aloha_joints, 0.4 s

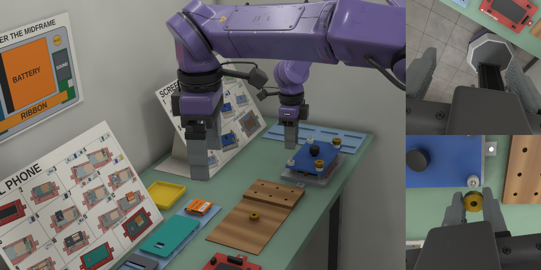R joints 145 40 2 118 -50 -45 -128, 424 -340 117, 0 0 -100, 16 99 0, 25. L joints 152 36 33 89 -13 -102 57, 518 277 394, 0 0 -100, 0 -100 0, 94. Torso joints 796. Base. Camera 328 1031 803, 22 -88 -43, -97 -21 -7
[2.652, 0.628, 0.577, 1.554, -0.219, -1.772, 0.999, 1.00, 2.533, 0.698, 0.039, 2.053, -0.868, -0.790, -2.230, 0.27, 0.796, 0.000, 0.000, 0.000]

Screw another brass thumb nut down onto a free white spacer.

[2.651, 0.628, 0.577, 1.553, -0.218, -1.772, 0.998, 1.00, 2.496, 0.696, 0.045, 2.038, -0.888, -0.764, -2.230, 0.00, 0.796, 0.000, 0.000, 0.000]
